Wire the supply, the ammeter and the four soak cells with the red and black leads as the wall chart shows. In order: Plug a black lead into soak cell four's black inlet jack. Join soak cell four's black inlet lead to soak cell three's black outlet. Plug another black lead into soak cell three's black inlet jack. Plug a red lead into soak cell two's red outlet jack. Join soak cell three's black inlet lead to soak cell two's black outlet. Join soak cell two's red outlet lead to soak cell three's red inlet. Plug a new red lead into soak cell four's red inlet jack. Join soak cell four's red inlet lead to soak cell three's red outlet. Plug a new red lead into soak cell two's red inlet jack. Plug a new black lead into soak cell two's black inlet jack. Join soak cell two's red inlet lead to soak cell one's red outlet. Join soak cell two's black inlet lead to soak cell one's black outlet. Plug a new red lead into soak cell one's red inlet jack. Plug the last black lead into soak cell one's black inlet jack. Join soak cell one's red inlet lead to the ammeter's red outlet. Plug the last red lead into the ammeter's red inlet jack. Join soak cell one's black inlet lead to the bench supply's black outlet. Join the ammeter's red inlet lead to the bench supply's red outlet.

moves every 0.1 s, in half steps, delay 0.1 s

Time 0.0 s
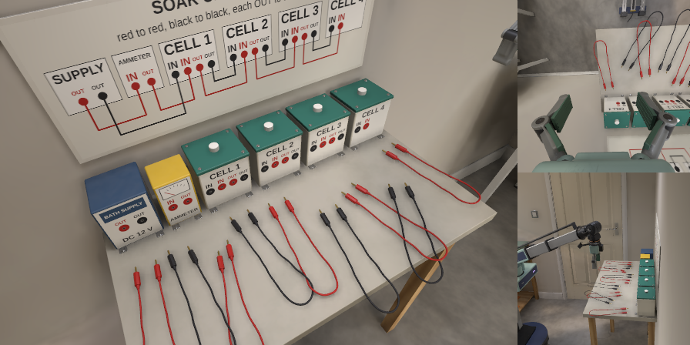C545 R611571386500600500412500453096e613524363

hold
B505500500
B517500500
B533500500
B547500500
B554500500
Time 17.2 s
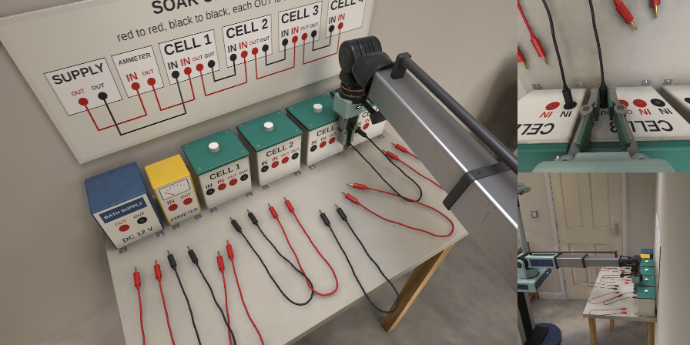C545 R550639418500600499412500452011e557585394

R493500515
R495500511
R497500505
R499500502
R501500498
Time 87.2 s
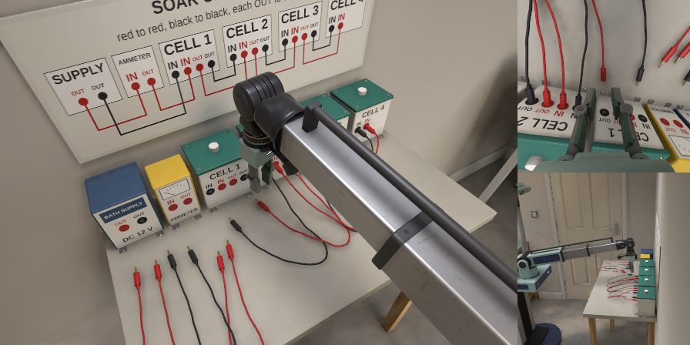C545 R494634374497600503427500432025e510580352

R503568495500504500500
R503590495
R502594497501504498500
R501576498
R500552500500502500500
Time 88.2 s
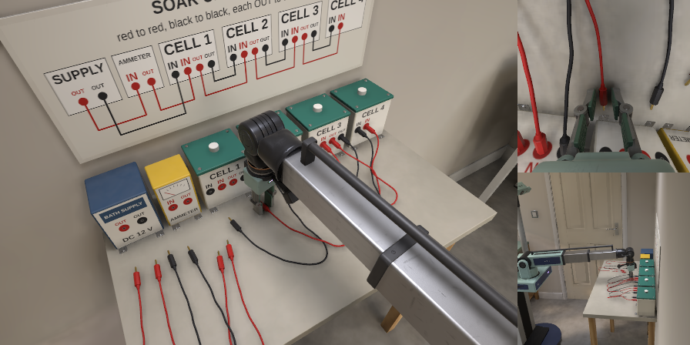C545 R494653373497600503425500434025e510598351

hold
hold
hold
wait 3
R500476500500504500500
R496452500500508500500
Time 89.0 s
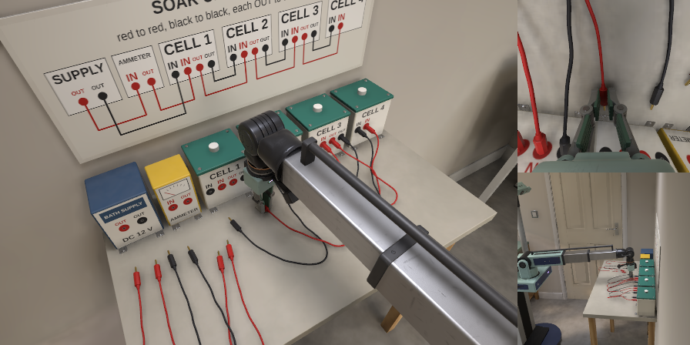C545 R494653373497600503425500434011e510598351

R482432491500518500500
R464430483500524500500
R446444481500528500500
R437462485500528500500
R444482504500522500500
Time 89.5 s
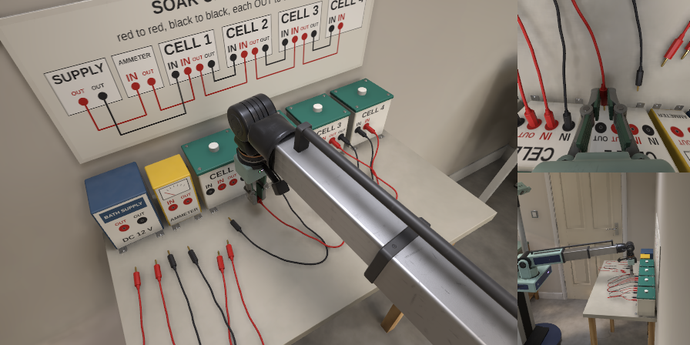C545 R489642371497600504418500443011e506587349

R456494518500514500500
R476498520500508500500
hold
hold
R500500500
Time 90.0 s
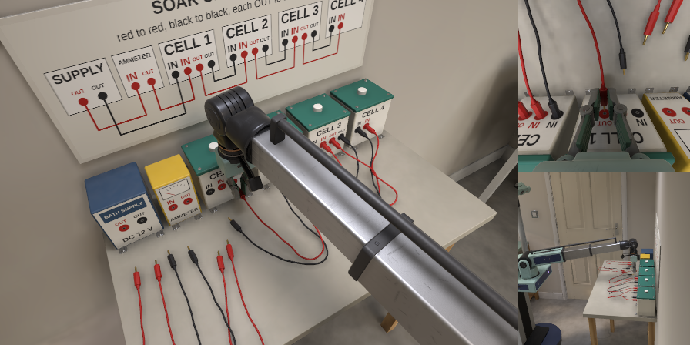C545 R481639373498600504412500453011e498585351

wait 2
R499500502
R497500505
R495500509
R495500511
R494500513
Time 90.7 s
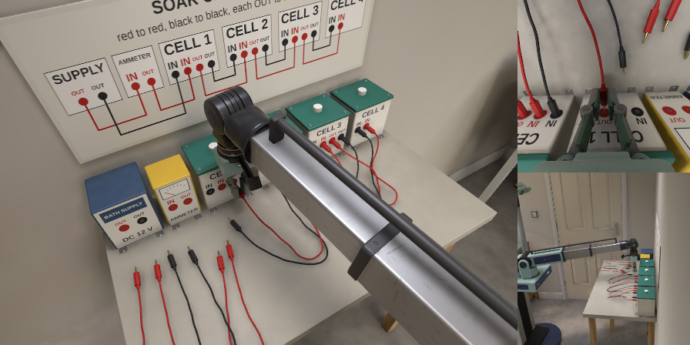C545 R481639374498600504412500453011e497585352

R494500513
R492500514
R492500514
R491500515
R490502517
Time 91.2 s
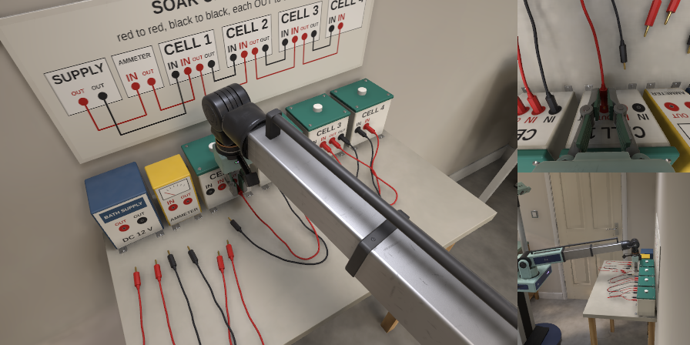C545 R480639376498600504412500453011e496585355

R491500515
R490502517
R488502521
R487502522
R488502521
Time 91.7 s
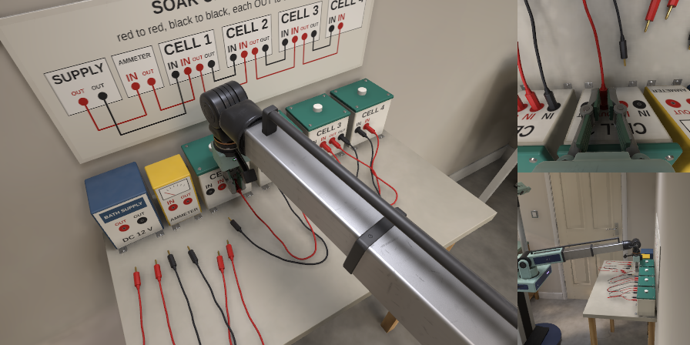C545 R479639378499600503412500453011e494585357

R492502514
R495502509
R497502505
R500502500
R502502497
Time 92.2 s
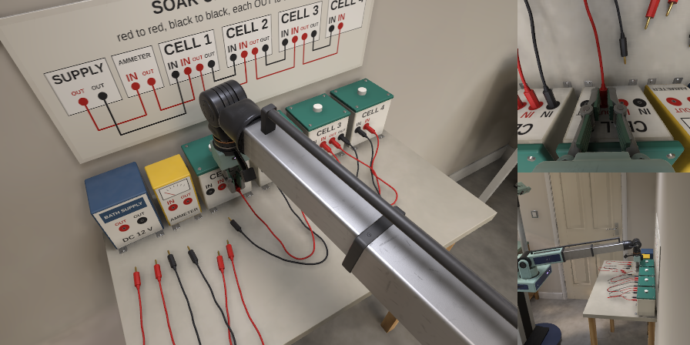C545 R478639379499600503412500453011e494585357

hold
hold
R502500497498500499510
R502500497498500499506
hold
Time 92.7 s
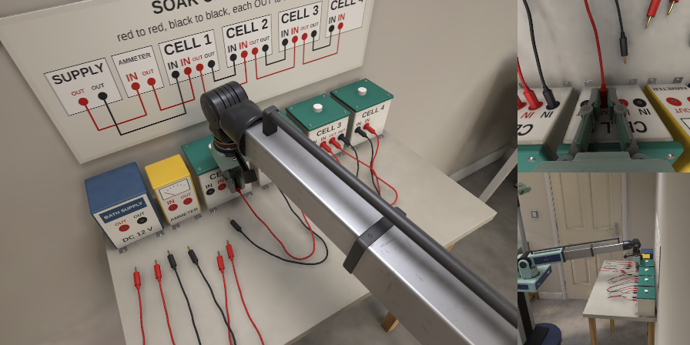C545 R478639378498600504412500453011e495585356

hold
R500492496
R506476487
R504466467500496500507
R497468440497488498500
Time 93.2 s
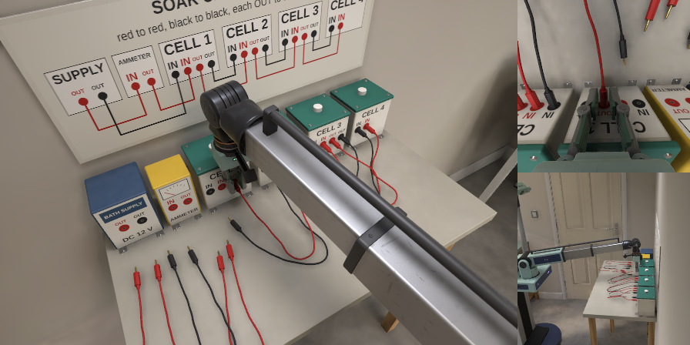C545 R479638377498600503412500453018e495584356

R488480420495480497500
R482490419493480496500
R484496434495482497500
R491500462
hold
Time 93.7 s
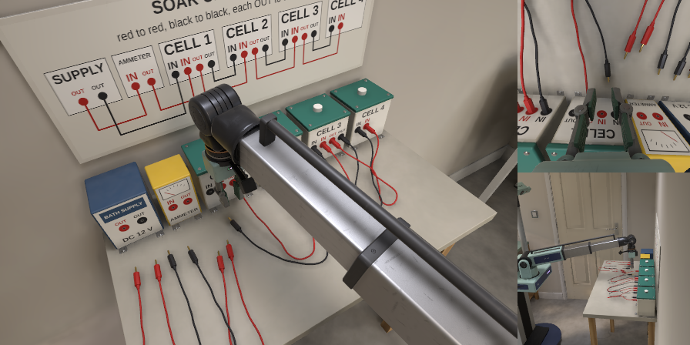C545 R477634364500600501418500443025e493580344

R499500495
hold
hold
R502528497500498500500
R507558492500496500500
R508588491500492500500
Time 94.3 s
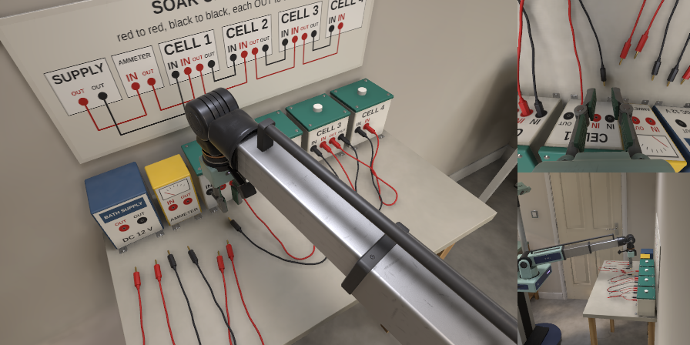C545 R476635361500600500419500441025e493581342

R508598491500492500500
R504582493500494500500
R502560497
R500532500
hold
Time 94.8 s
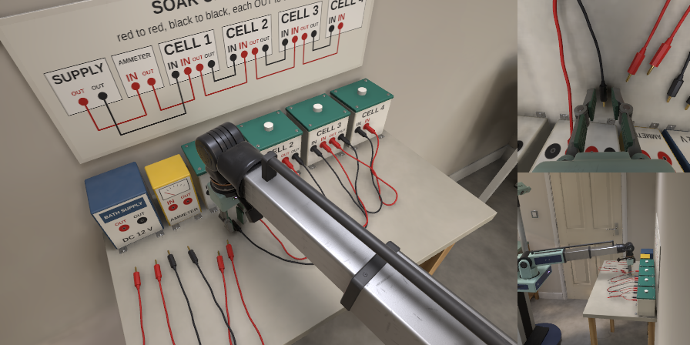C545 R478652360500600500422500438025e494596341

R500504500
R500500500500500500475
hold
hold
hold
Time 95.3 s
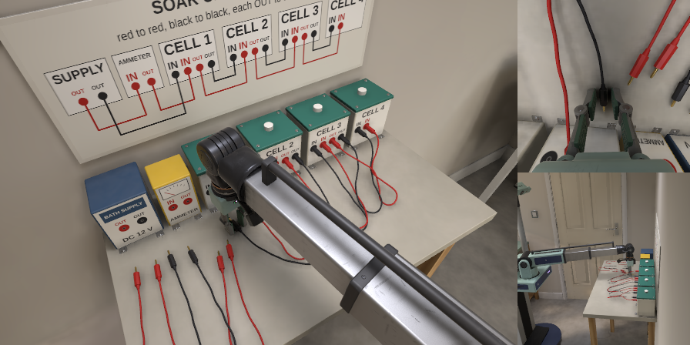C545 R478653360500600500422500438019e494598341

hold
hold
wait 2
R500472500500502500500
R502444501500504500500
R508412510500510500500
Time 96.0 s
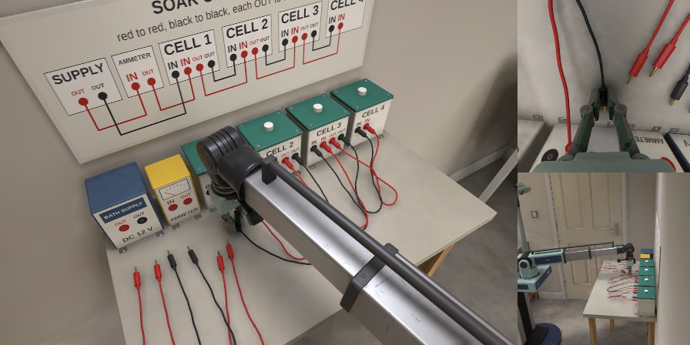C545 R478651360500600500421500438011e494597341

R519402523500516500500
R535416547500518500500
R548442564500518500500
R551474573500516500500
R545500569500514500500
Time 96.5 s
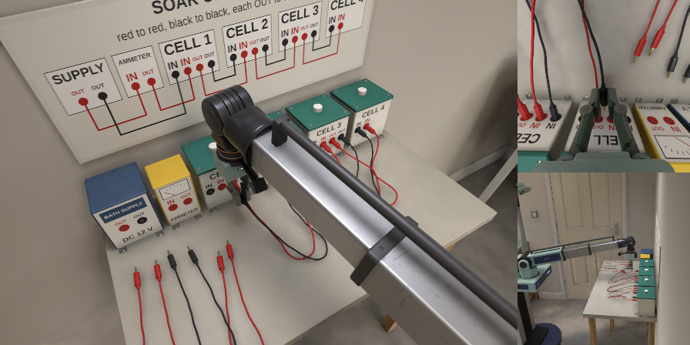C545 R484635367500600500415500447011e498582347

R525522555500512500500
R508536540
R498530522
R498518511
hold
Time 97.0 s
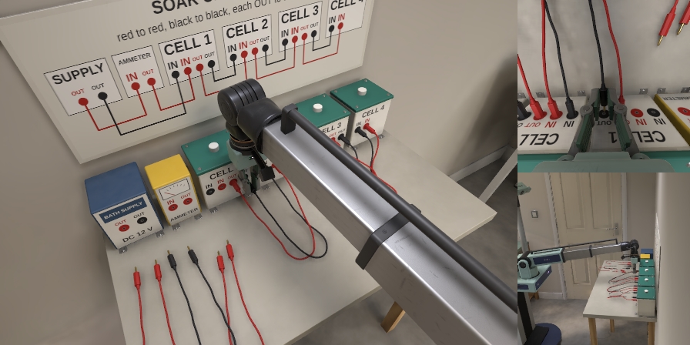C545 R487639377500600500412500452011e502585357

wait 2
R499500502
R497498505
R497498510
R495498511
R494500513
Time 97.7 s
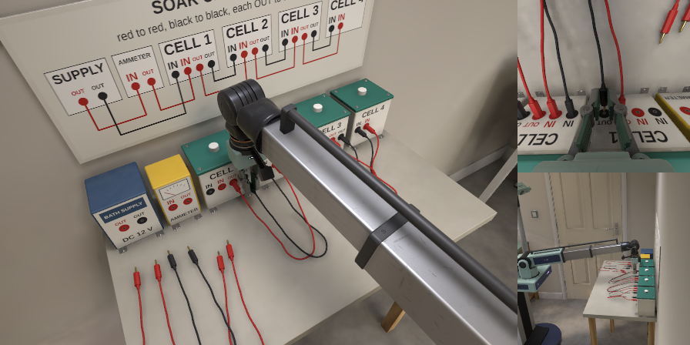C545 R487640378500600500412500452011e502585358

R493500512
R493500512
R492500514
R491500515
R490500517
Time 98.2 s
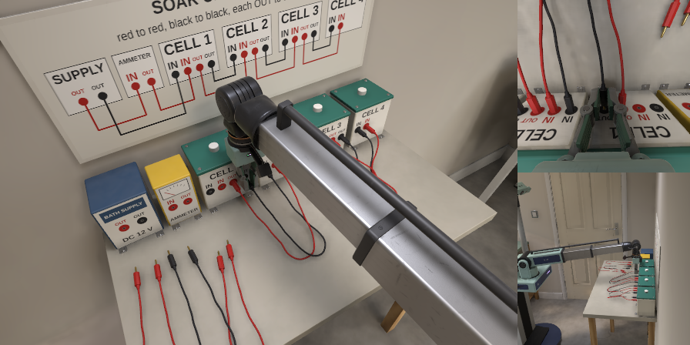C545 R486640380500600499412500452011e501585360

R491500515
R490500517
R488500521
R485500524
R489500519
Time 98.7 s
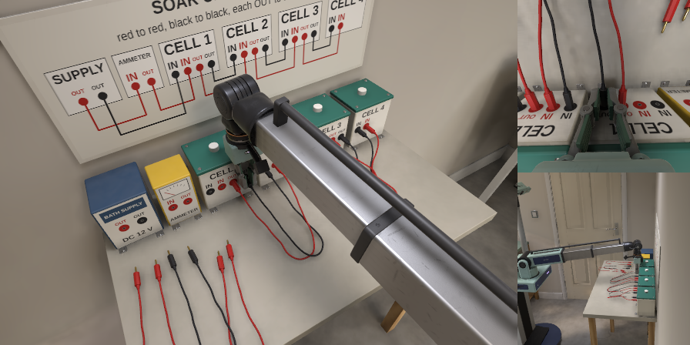C545 R485640382500600499412500453011e499586363

R493500512
R496500507
R498500503
R500500500
R502500497
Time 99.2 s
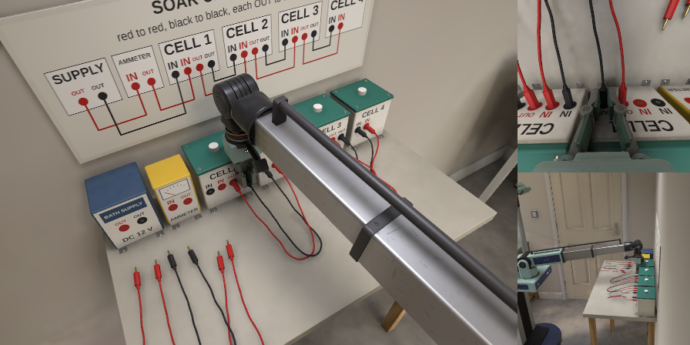C545 R485640382500600499412500452011e499585363

hold
hold
R502500497500500500510
R502500497500500500506
hold
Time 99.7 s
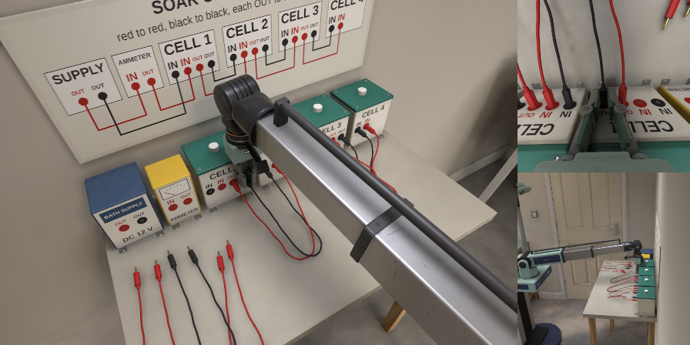C545 R485640382500600500412500452011e500585362

hold
R500494496
R505478489
R503464472500504500507
R495466446500508500500
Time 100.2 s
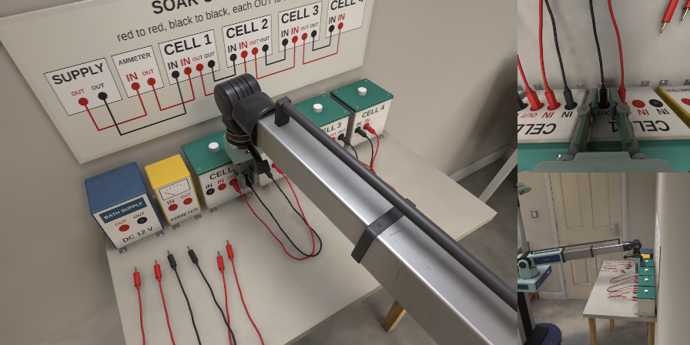C545 R486638381500600500412500452018e500584361

R482478419500514500500
R468490394500518500500
R460496380500522500500
R458498372498522499500
R459500379498522499500
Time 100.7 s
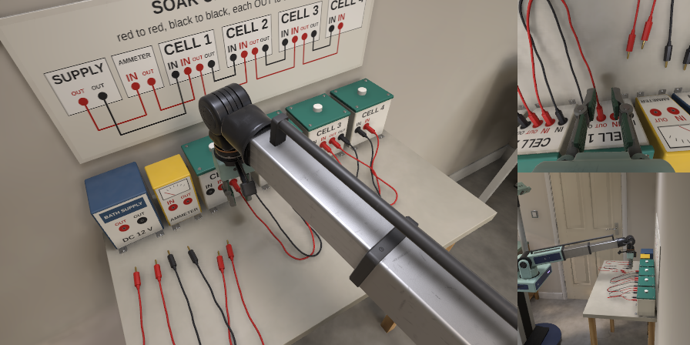C545 R481634362500600500407500463025e497581345

R465500399500518500500
R476500427500514500500
R485500458
R494500482
hold
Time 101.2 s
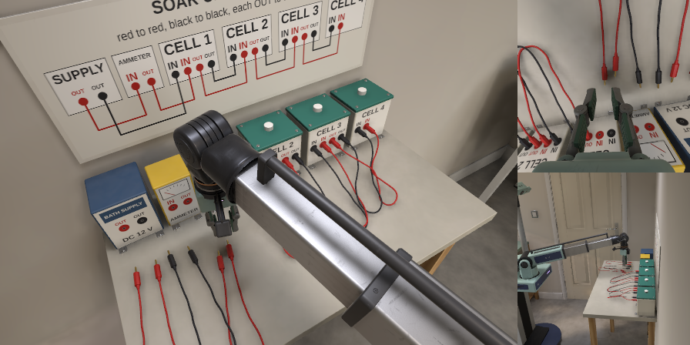C545 R475634345500600500404500473025e492581327

hold
R495508516
R490522532
R490548536
R492572528500498500500
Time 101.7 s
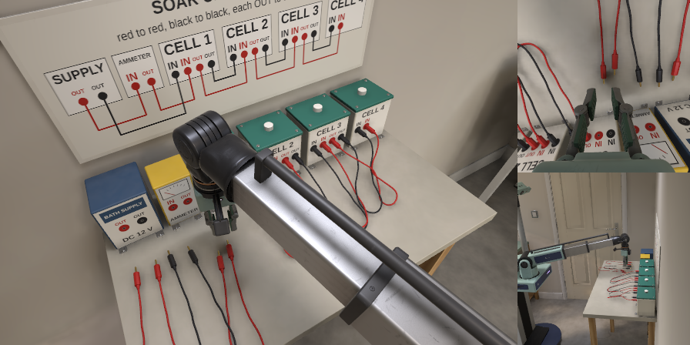C545 R474636347500600500404500473025e491582329

R495584516
R498582508
R499564502
R501546498
R503526490
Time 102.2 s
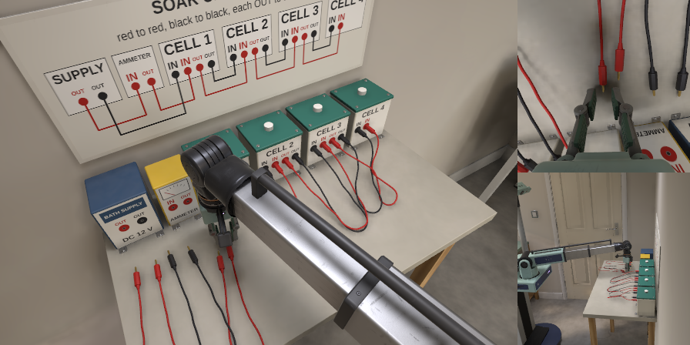C545 R473651350500600500404500472025e490595332

R505512480
R508502472
R509498470
R509498470
R509500470
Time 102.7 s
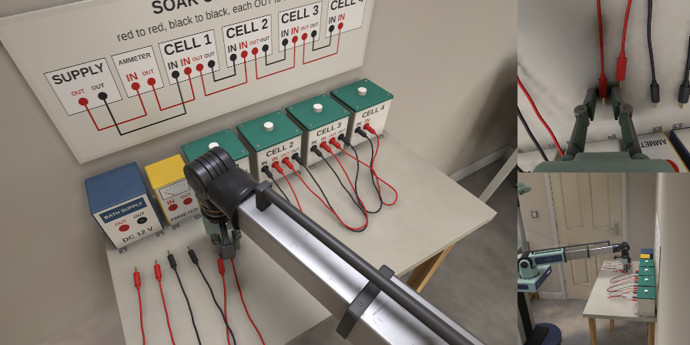C545 R474653346500600500404500472025e491598328

R506500478
hold
hold
R500500500500500500475
hold
hold
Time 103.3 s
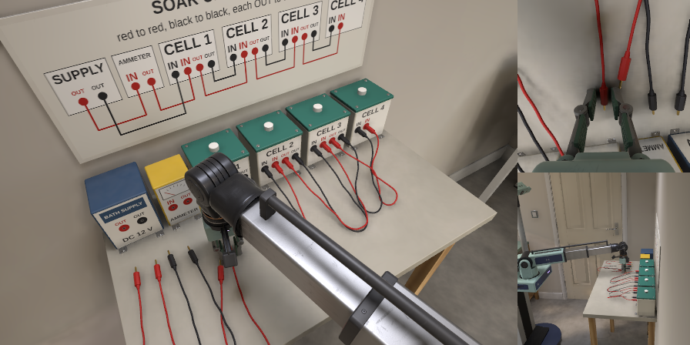C545 R475653343500600500404500472025e493598325

hold
hold
hold
hold
hold
R501472503500498500500
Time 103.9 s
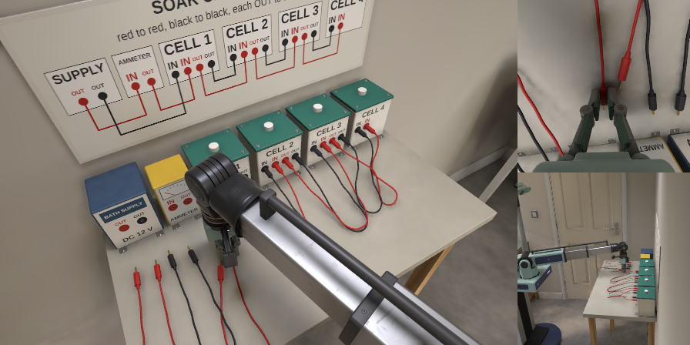C545 R475653343500600500404500472011e493598325

R500444512500494500500
R503426542500486500500
R504432575500480500500
R504450610498476499500
R503468626498474499500
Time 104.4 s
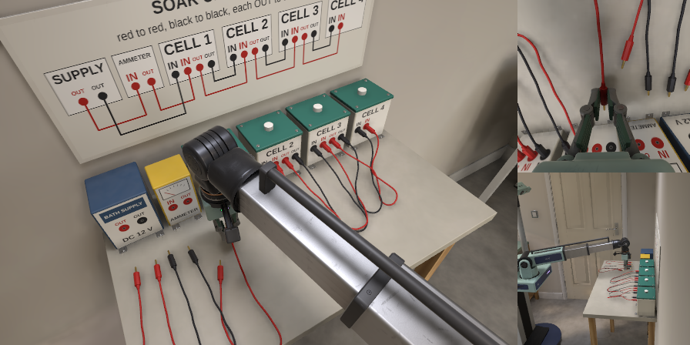C545 R476642350500600500406500465011e493589330

R494484618500478500500
R488494593500484500500
R486500557
hold
R498500508502498501500
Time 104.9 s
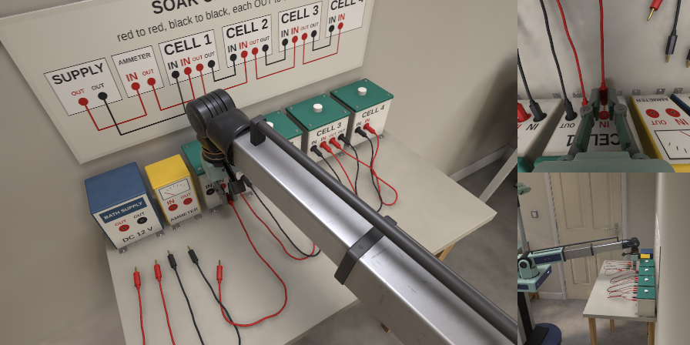C545 R474640370500600499412500453011e490585351

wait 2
R500500500
hold
R501500503
R499500506
R498500508
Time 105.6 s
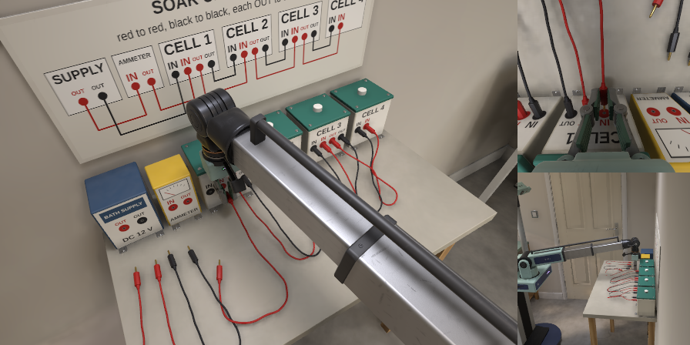C545 R474640371500600500412500453011e490585351

R494500510
R493500512
R492500514
R493500515
R493500515
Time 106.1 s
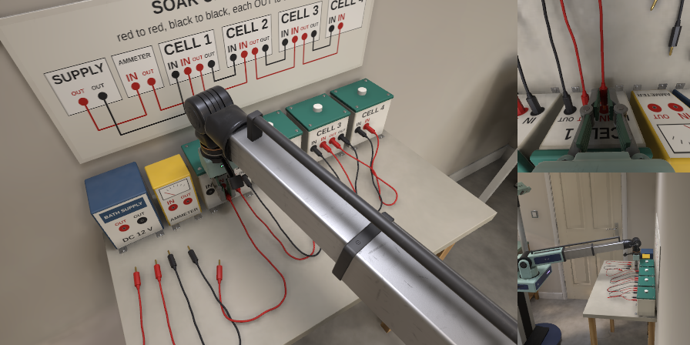C545 R473640373500600500412500453011e489585354

R493500515
R490500517
R491500515
R490500517
R489500522
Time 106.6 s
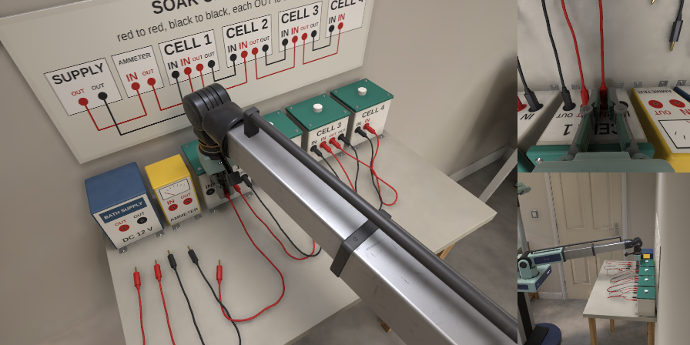C545 R472639375500600499412500453011e488585356

R488500523
hold
R493500512
R496500507
R498500503
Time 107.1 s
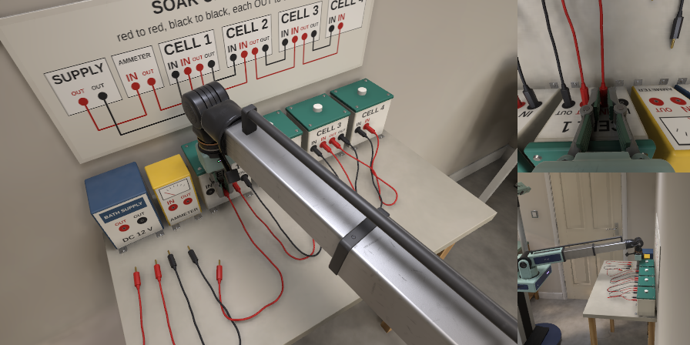C545 R471639376501600498412500452011e487585358

R500500500
R502500497
hold
hold
R502500497500500500510
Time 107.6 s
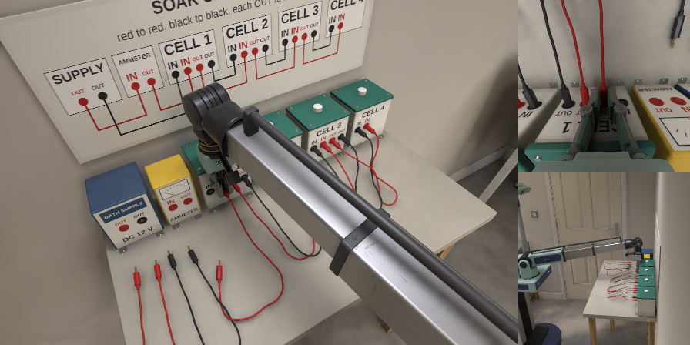C545 R472640376500600500412500453011e487585356

R502500497500500500506
hold
hold
R501494498
R505478489
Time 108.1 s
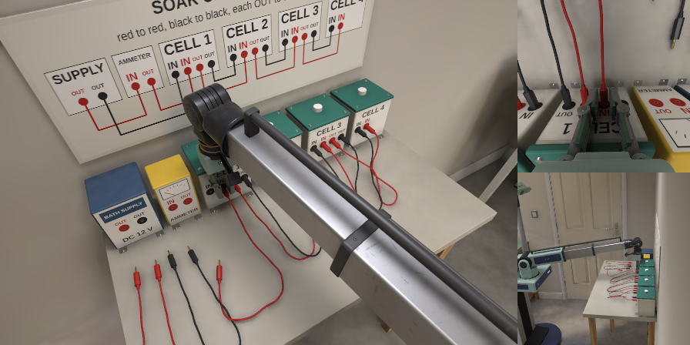C545 R472640375500600500412500452018e488585356

R502466473500500500507
R488466451
R469478427
R448490408
R434496392
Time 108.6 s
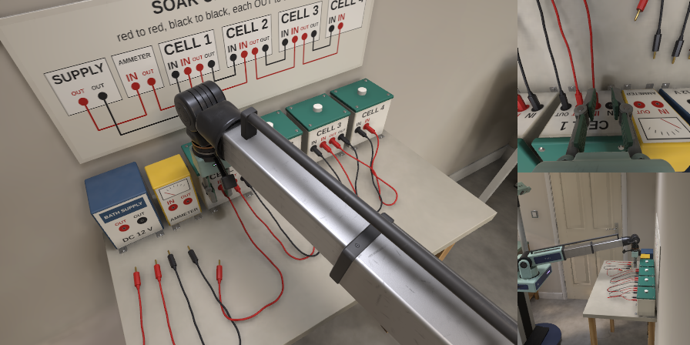C545 R470634368500600500412500452025e487581349

R430498388
R433500391
R444500410
R459500433
R478500463
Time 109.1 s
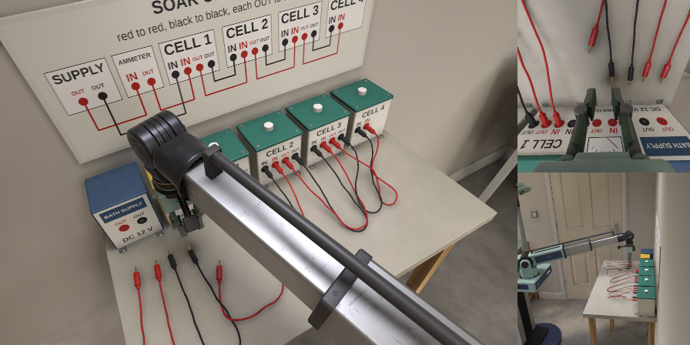C545 R456634345500600500412500452025e475580329

hold
R498500496
hold
hold
R502528497500498500500
R505558491500494500500
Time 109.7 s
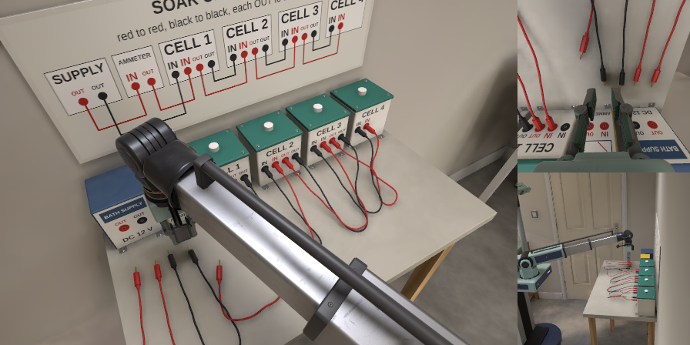C545 R454634342500600500412500452025e473580325

R506588490500492500500
R505596491498490499500
R503582495
R502560497
R501532498
